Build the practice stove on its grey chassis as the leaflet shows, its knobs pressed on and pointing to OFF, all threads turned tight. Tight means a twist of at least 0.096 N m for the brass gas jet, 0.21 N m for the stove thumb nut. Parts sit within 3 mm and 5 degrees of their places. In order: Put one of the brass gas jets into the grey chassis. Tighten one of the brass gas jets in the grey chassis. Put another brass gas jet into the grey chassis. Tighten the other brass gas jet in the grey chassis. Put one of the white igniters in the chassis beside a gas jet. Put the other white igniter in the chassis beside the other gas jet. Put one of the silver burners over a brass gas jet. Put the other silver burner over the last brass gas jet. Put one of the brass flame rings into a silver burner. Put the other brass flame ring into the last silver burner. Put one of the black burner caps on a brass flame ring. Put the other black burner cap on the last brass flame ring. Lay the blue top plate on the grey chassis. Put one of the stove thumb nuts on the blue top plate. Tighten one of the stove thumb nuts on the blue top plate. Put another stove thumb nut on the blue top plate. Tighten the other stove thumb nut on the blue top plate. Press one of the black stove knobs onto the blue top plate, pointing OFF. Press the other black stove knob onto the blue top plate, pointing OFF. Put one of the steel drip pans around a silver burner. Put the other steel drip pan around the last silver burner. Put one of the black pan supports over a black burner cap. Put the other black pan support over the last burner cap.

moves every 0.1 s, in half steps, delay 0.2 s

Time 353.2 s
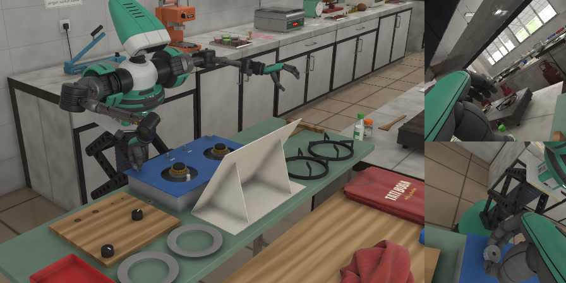C524 R432698641500600500450500586020t514529624i524563625m506565625r490543556l478542551e377640658 L590667793568571483431571517073t515497625i521409626m504409625r488409622l473409608e492658876

R500512500
R500510500
hold
hold
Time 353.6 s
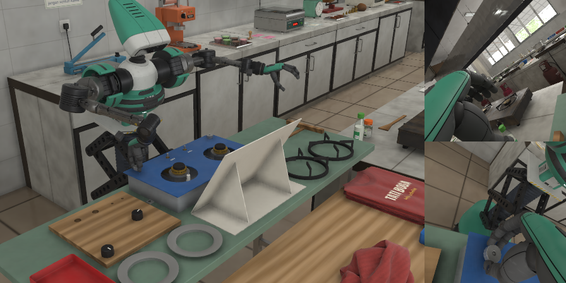C524 R432699641500600500450500586019t514529624i524563625m506565625r490543556l478542551e377640658 L590667793568571483431571517073t515497625i521409626m504409625r488409622l473409608e492658876

R500504500500524500500t502521493i499490497m500489496
R500504500500550500500t501519494i499491498m500490497
R500504500500578500500t501518495i499492498m500491497
R500504500500598500500t501517495i498493498e431512508
R500506500500608500500t501516495
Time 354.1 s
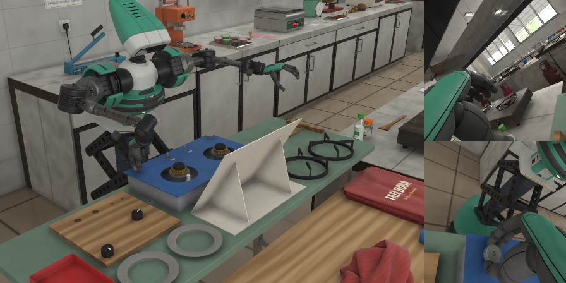C524 R432699641500600500465500593020t514529624i524563625m506565625r490543556l478542551e374641658 L590667793568571483431571517073t515497625i521409626m504409625r488409622l473409608e492658876

R500504500500610500500t502516495i498494498m500492497
R500504497499610498500t502515495
R500506497499610498500t502515496
R499504498500612497500
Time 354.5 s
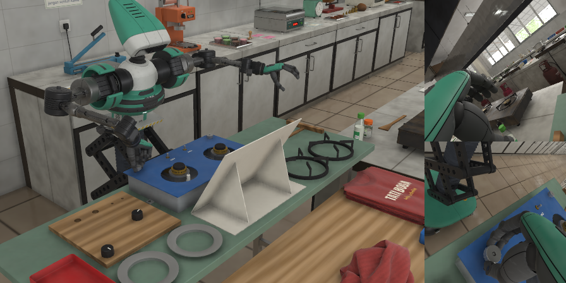C524 R432699641499600500536501593020t514529624i524563625m506565625r490543556l478542551e359645661 L590667793568571483431571517073t515497625i521409626m504409625r488409622l473409608e492658876

R499504498500612497500
R500506497500610500500
R500504497500608500500
R499504498499608498500m499493498e458530540
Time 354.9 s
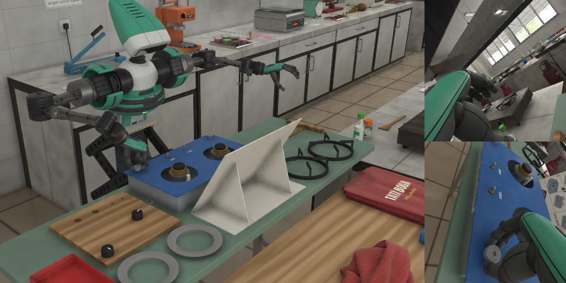C524 R432699641500600500592500540020t515529624i524563625m507565625r490543556l478542551e340653670 L590667793568571483431571517073t515497625i521409626m504409625r488409622l473409608e492658876

R499504498499606498500
R499504498499606498500
R499504498500606500500
R500504497500606500500
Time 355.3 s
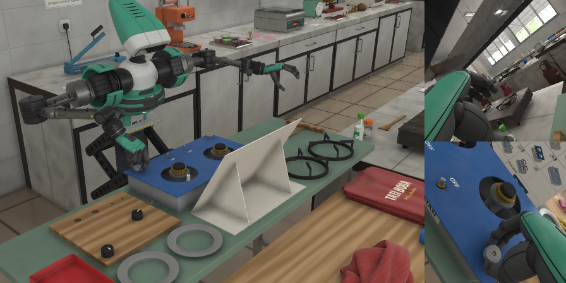C524 R432699641500600500594500466020t515529624i524563625m506565625r490543556l478542551e331658677 L590667793568571482431571517073t515497625i521409626m504409625r488409622l473409608e492658876

R500504497500608500500
R500504497498610501500
R500504497498610501500e587454442
R499504498498610501500
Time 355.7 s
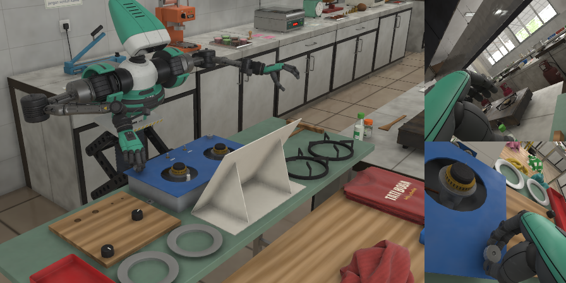C524 R432700641500600501553500415020t515529624i524564625m506565625r490543556l478542551e336654673 L590667793568571483431571517073t515497625i521409626m504409625r488409622l473409608e492658876

R499504498498612501500t503514496e606452455
R499504498501612502500
R499504498501610502500e597470476
R499504498501610502500
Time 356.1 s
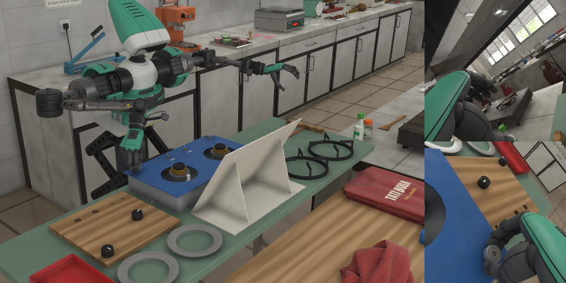C524 R433700641501600500478500403020t514529624i524563625m506565625r490543556l478542551e355645662 L590667793568571483431571517073t515497625i521409626m504409625r488409622l473409608e492657876

R500504500500608503500e576476491
R500504500501594502500e557476496
R500504500500574500500e538480499
R500504500500544500500
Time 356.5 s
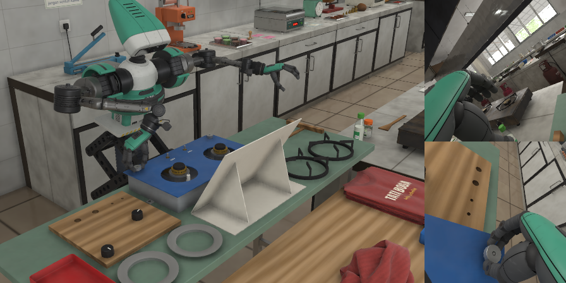C524 R432700641501600500410501456020t515529624i524564625m506565625r490543556l478542551e372640659 L590667793568571483431571517073t515497625i521409626m504409625r488409622l473409608e492658876

R500504500500518500500
hold
hold
Rt501508498i499496499m500495499
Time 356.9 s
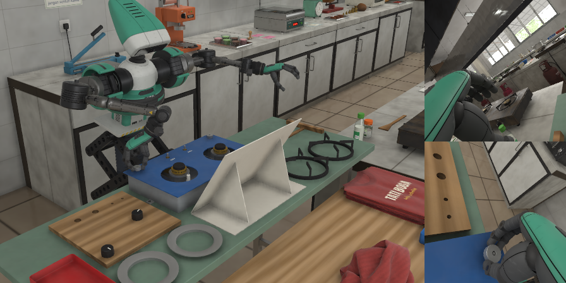C524 R432700641500600500401500489020t515529624i524564625m506565625r490543556l478542551e378638659 L590667793568571483431571517073t515497625i521409626m504409625r488409622l473409608e492658876

Rt500501500i500499500m500499500
Rt500499500i500501500m500501500
Rt500499500i500502500m500502500
Rt500498500i500502500m500502500
Rt500498500i500502500m500502500
Rt500493500i500507500m500507500r500499502l500499501
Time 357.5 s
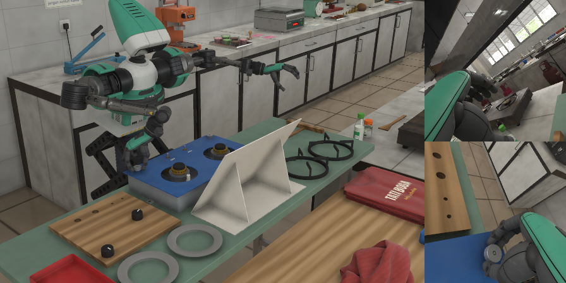C524 R432700641501600500401501489024t515527624i524566625m506567626r490543556l478542551e378638659 L590667793568571483431571517073t515497625i521409626m504409625r488409622l473409608e492658876

Rt500494500m500508500r500499504l500499503
Rm500507500r500497505l501497504
Rm501504500r500499506l501499505
Rr500500504
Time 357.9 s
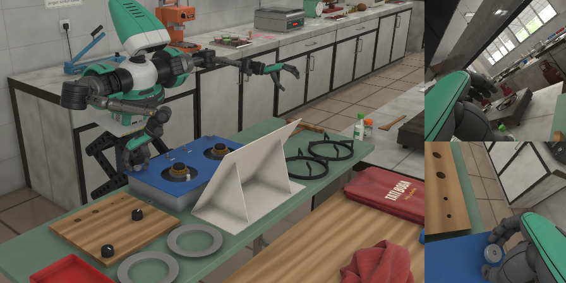C524 R433700641501600500401501489037t515521624i524572625m506574625r490542559l478540553e378638659 L590667793568571483431571517073t515497625i521409626m504409625r488409622l473409608e492658876

Rr500501503l500500503
R499500498500492500500m500499500r500500502
R499500498500470500500l500500502
R500500500500442500500r500499501e477494504
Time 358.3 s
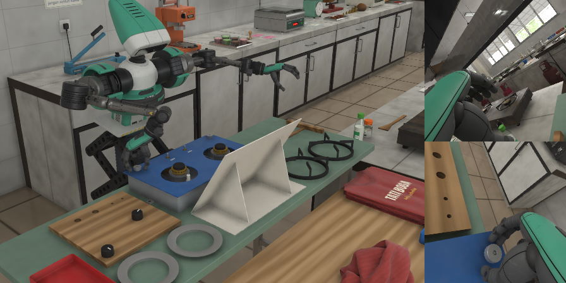C524 R432700641501600500401501489039t515520624i524573625m507576625r490541564l479539557e378638659 L590667793568571483431571517073t515497625i521409626m504409625r488409622l473409608e492658876

R498498501500414500500m500499500r500499501
R498498501500396500500m500499500e437500509
R499498498500390500500m500498500
R500498500500390500500
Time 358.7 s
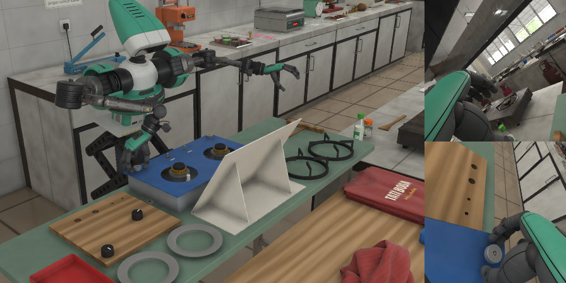C524 R432700641501600500412501453039t515520624i524573625m507575625r490540566l479539559e372637659 L590667793568571483431571517073t515497625i521409626m504409625r488409622l473409608e492658876

R498498501500390500500
R498498501500390500500
R500498500499390498500
R499498498499390498500
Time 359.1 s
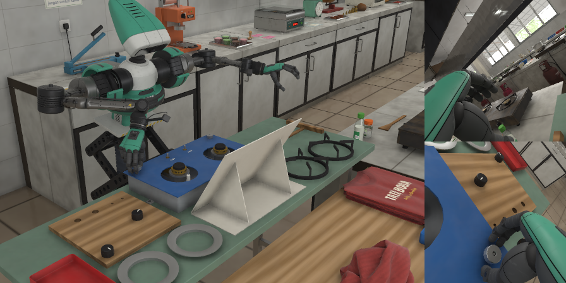C524 R432700641500600501483501402038t515520624i524573625m507573625r490540566l479539559e354643663 L590667793568571483431571517073t515497625i521409626m504409625r488409622l473409608e492658876

R497500500500390500500
R497500500502392499500
R499500498502396499500
R499498496500398497500
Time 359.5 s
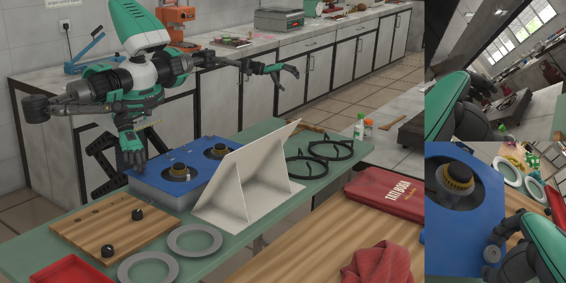C524 R432700641499600500559501419038t515520624i524573625m507573625r490540566l479539559e335656673 L590667793568571483431571517073t515497625i521409626m504409625r488409622l473409608e492658876

R500498497502400499500
R499498498502400499500
R499498498502396499500
R499498498502392499500
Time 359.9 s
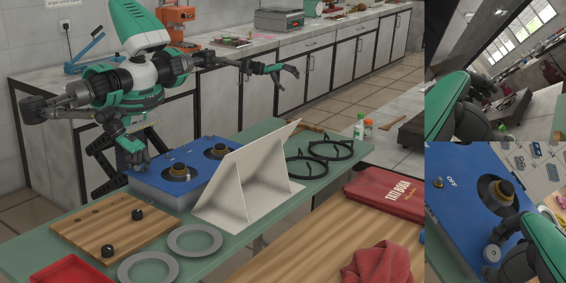C524 R432700641499600499598501479038t515520624i524573625m507573625r490540566l479539559e331658677 L590667793568571483431571517073t515497625i521409626m504409625r488409622l473409608e492658876

R502500499503390500500
R502498499503388500500
R503498500500388500500e593452453
R501498502500388500500
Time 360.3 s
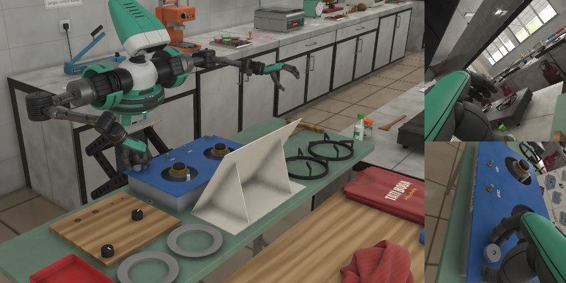C524 R432700641500600500589500545038t515520624i524573625m507573625r490540566l479539559e341652669 L590667793568571483431571517073t515497625i521409626m504409625r488409622l473409608e492658876

R500498500500388500500e601464467
R498502501501390502500
R502498499498390501500e586478485
R500498500498388501500
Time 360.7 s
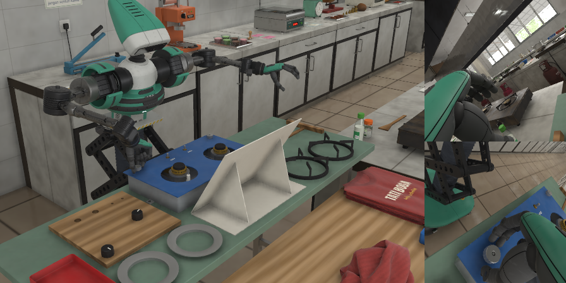C524 R432699641501600500519500598038t515520624i524573625m507573625r490540566l479539559e360643661 L590667793568571483431571517073t515497625i521409626m504409625r488409622l473409608e492657876

R500498500498388501500e567482496
R500498500498392501500e548476501
R497498500498408501500
R497500500500428503500
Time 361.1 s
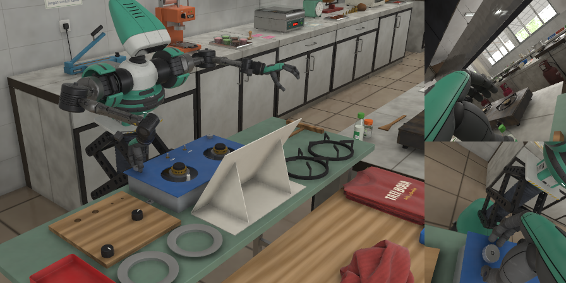C524 R433699641501600500443501582038t515520624i524573625m507573625r490540566l479539559e376640658 L590667793568571483431571517073t515497625i521409626m504409625r488409622l473409608e492658876

R499498498498458501500
R502500499498484501500
hold
R500500500
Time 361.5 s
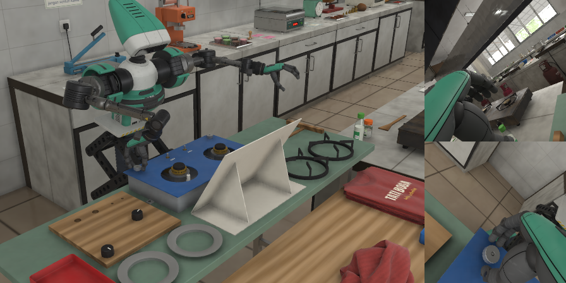C524 R432699641501600500413500550038t515520624i524573625m507573625r490540566l479539559e380637659 L590667793568571483431571517073t515497625i521409626m504409625r488409622l473409608e492658876

Rt500502500i500498500m500498500
Rt500505500i500495500m500495500
Ri500495500
Rt500504500i500495500m500495500
Rt500504500i500495500m500495500
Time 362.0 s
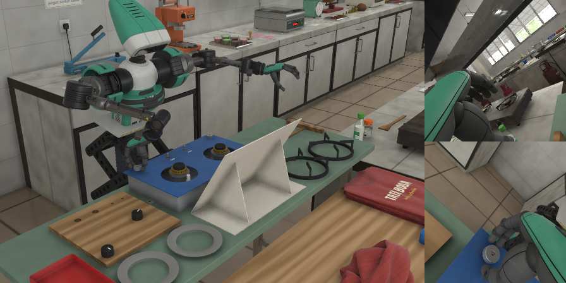C524 R432699641500600500413500550036t515521624i524572625m507572625r490540566l479539559e381637659 L590667793568571483431571517073t515497625i521409626m504409625r488409622l473409608e492658876

Rt500504500i500495500m500495500
Rt500504500i500495500m500499500
Rt500501499i500499499m500499499
R500500500t500507498i499497499m500496498r500500499l500500499
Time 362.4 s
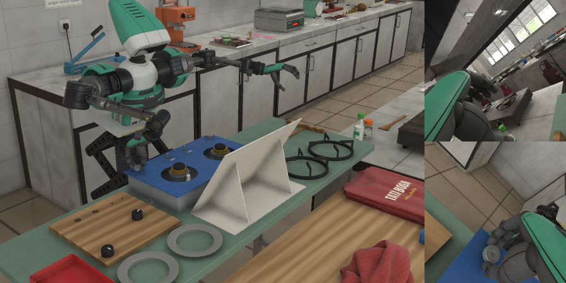C524 R432699641500600500413500550023t515527624i524565626m507566626r490540566l479539559e381637659 L590667793568571483431571517073t515497625i521409626m504409625r488409622l473409608e492658876

Rt500510497i499496498m499494498r500500497l501500497
Ri499495499
Rr500500497l501501497
Rr500500497
Rr500500497l500500498
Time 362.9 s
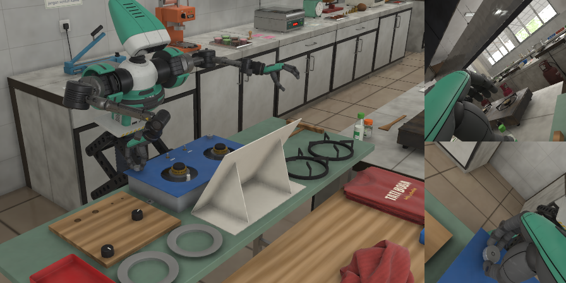C524 R432699640500600500414500550021t515528624i524564625m506565625r490540563l479539557e381637659 L590667793568571483431571517073t515497625i521409626m504409625r488409622l473409608e492658876

Rr500500497l500500498
hold
R500500500500502500500r500501497l500501498
R500500500500522500500e497496500
R500498500500548500500
